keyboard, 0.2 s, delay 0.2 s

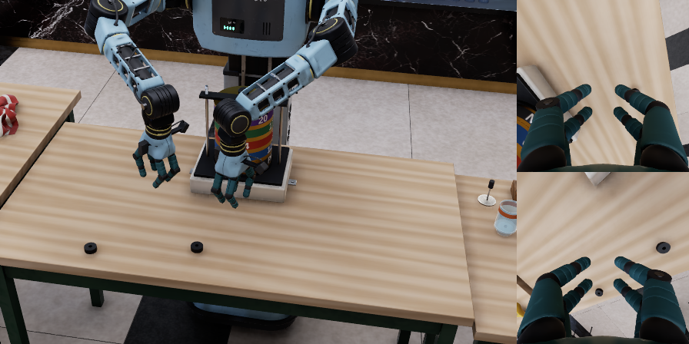R -224 985 1354, -12 99 11, 72 16 -68, 31, tips 18 -24 131, 19 24 130, -19 24 131, -19 -24 131. L -31 1008 1308, 3 100 2, -54 3 -84, 31, tips 19 24 131, 19 -23 131, -19 -23 131, -19 24 131. Base. Camera 1145, 2 58 81, 100 -3 0

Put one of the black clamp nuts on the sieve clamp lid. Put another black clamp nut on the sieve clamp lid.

L> x1
